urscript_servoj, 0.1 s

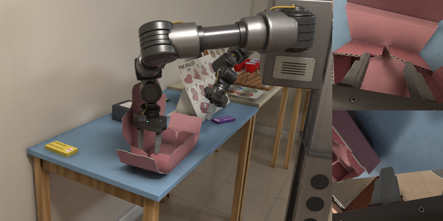R joints 34 54 -77 136 -37 -42 -14, 312 -146 98, 25 54 -80, -50 -64 -59, 0. L joints 85 24 -117 98 -62 -8 58, 484 194 83, -1 1 -100, 97 -26 -1, 56. Torso joints 841. Base. Camera 203 1336 629, 18 -93 -33, -98 -21 5
servoj([0.6014, 0.9391, -1.3524, 2.3684, -0.6484, -0.7255, -0.2362]) # right
rq_move(255) # right
servoj([1.4799, 0.4164, -2.0383, 1.7030, -1.0879, -0.1373, 1.0124]) # left
rq_move(125) # left
set_torso([0.841])
set_base([0.000, 0.000, 0.0000])

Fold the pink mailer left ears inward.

servoj([0.5886, 0.9767, -1.2912, 2.1590, -0.5433, -0.3626, -0.6393]) # right
servoj([1.4702, 0.4122, -2.0424, 1.6806, -1.0816, -0.1275, 0.9962]) # left
rq_move(124) # left
set_torso([0.839])
set_base([0.000, 0.000, 0.0004])
